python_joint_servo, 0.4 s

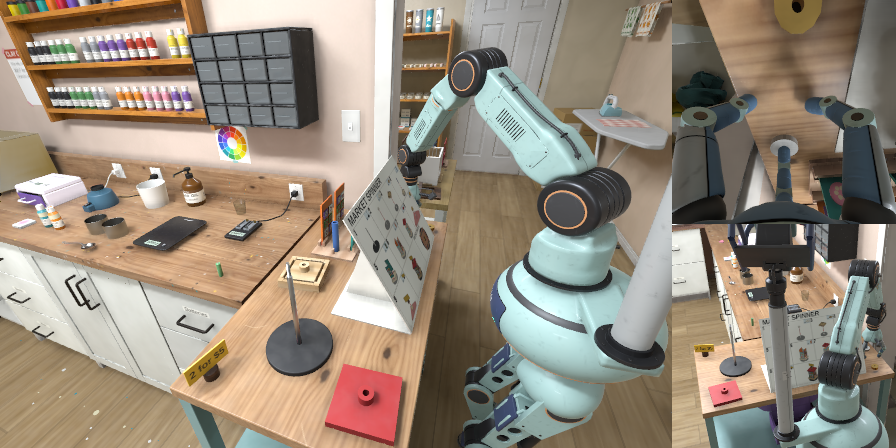R joints 41 43 98 8 33 -100, 396 -349 18, 4 0 -100, 61 79 2, 75, tips 0 -43 147, 31 18 146, -51 29 147. Torso joints 315. Base. Camera 239 721 603, 33 -81 -49, -93 -35 -5
arm.servo_j([0.720, 0.758, 1.716, 0.141, 0.584, -1.746])
arm.gripper.move(0.075)
arm.move_thumb(0.000, -0.043, 0.147)
arm.move_index(0.031, 0.018, 0.146)
arm.move_middle(-0.051, 0.029, 0.147)
torso.move(0.315)
base.move(0.000, 0.000, 0.000)

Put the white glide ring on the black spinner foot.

arm.servo_j([0.733, 0.743, 1.754, 0.146, 0.563, -1.765])
arm.gripper.move(0.053)
arm.move_thumb(0.000, -0.034, 0.145)
arm.move_index(0.020, 0.011, 0.144)
arm.move_middle(-0.038, 0.022, 0.146)
